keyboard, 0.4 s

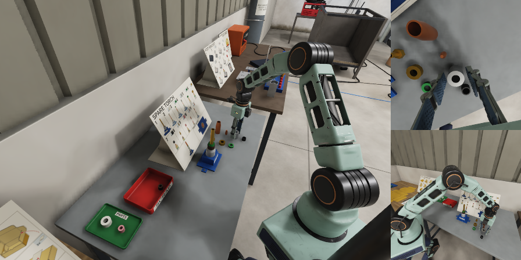R 243 685 851, 0 100 0, 62 0 79, 48. Base. Camera 721, 2 62 78, 100 -3 0

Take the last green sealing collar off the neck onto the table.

> r16
